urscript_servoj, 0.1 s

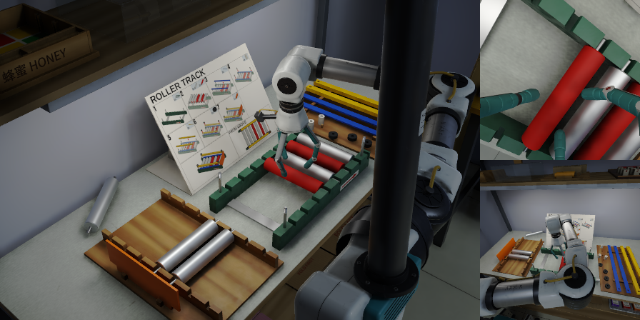R joints 114 80 -105 100 -94 94 -75, 473 -468 907, 2 -13 -99, 7 -99 13, 63, tips 0 -37 200, 33 20 200, -33 19 200. Torso joints 281. Base. Camera -163 513 1815, 51 -61 -61, -77 -64 -1
servoj([1.9831, 1.4012, -1.8293, 1.7536, -1.6454, 1.6381, -1.3043])
rq_move(163)
set_thumb([0.000, -0.037, 0.200])
set_index([0.033, 0.020, 0.200])
set_middle([-0.033, 0.019, 0.200])
set_torso([0.281])
set_base([0.000, 0.000, 0.0000])

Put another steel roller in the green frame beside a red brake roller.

servoj([1.9684, 1.3477, -1.8124, 1.8356, -1.6129, 1.6253, -1.3834])
rq_move(165)
set_index([0.033, 0.019, 0.200])
set_middle([-0.033, 0.018, 0.200])
set_base([0.000, 0.000, 0.0001])
